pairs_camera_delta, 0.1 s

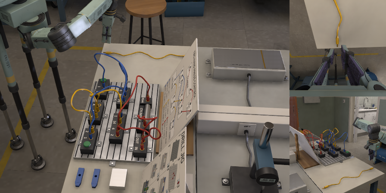R -195 -301 1948, -15 74 65, -10 64 -76, 20. Base. Camera 1199, -2 -73 -68

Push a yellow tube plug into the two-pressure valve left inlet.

position x=+8 y=+14 z=+12 rotation rx=+0.0 ry=-0.2 rz=-0.6 grip=+3 | base forward=+0 left=+0 turn_left=+0.0
